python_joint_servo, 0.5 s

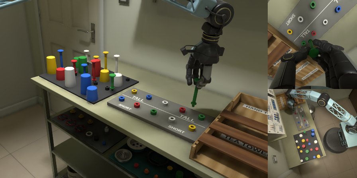R joints 45 64 15 47 -7 70 -88, 785 -557 176, 8 10 -99, 61 78 13, 10, tips 0 -16 175, 30 10 176, 0 18 179, -30 10 176. Torso joints 609. Camera -3 -940 540, 65 61 -44, 70 -71 6
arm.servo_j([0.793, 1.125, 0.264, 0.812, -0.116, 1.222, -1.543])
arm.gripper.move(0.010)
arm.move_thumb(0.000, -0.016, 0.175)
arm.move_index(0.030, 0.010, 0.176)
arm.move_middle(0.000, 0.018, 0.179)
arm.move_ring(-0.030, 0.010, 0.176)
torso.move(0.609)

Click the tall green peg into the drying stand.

arm.servo_j([0.805, 1.228, 0.252, 0.617, -0.119, 1.310, -1.568])
arm.gripper.move(0.000)
arm.move_thumb(0.000, -0.014, 0.175)
arm.move_index(0.030, 0.012, 0.177)
arm.move_middle(0.000, 0.011, 0.177)
arm.move_ring(-0.030, 0.012, 0.177)
